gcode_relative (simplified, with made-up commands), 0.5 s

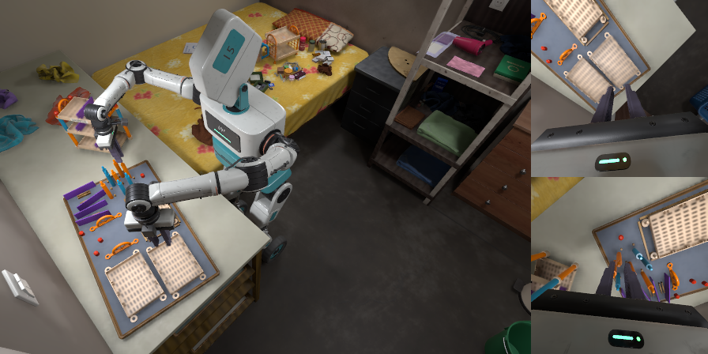R 459 -363 166, 0 0 -100, 62 78 1, 22. L 564 185 297, 0 0 -100, -76 65 0, 27. Base. Camera 650 701 1218, -44 -41 -80, -70 71 3

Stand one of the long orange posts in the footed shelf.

T1 G91 G1 X0.5 Y-1.8 Z-0.5 A0.2 B0.1 C-0.2 S22.0
T2 G91 G1 X-14.8 Y20.8 Z-20.3 A-0.1 B0.1 C19.7 S27.4
